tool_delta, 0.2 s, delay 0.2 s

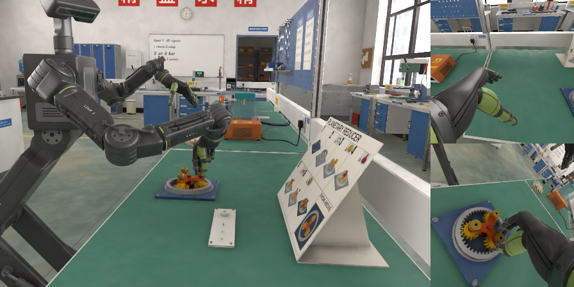R -41 332 1159, 0 100 0, -38 0 93, 20, tips 16 28 125, 24 63 126, 6 63 126, -9 40 66, -22 39 60. L -140 146 1600, 18 84 -52, -95 1 -32, 96, tips 15 12 123, 21 -106 124, 4 -106 125, -13 -107 122, -28 -104 102. Base. Camera 399, 0 20 98, 100 -2 0

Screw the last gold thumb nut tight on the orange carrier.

R500499501500500582483t501522492i498490497m500491495r499500495l501501496 L501501500500500500500 B500500500
